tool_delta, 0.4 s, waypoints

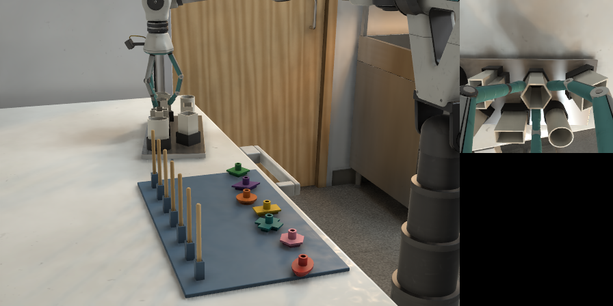R -202 465 1727, 0 100 0, 43 0 90, 37, tips 0 -25 199, 21 12 199, -22 13 199. Base. Camera 1425, 0 34 94, 100 0 0

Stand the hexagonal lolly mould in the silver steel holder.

R500500506500500500485t500506499i492494498m509495498 B500499500
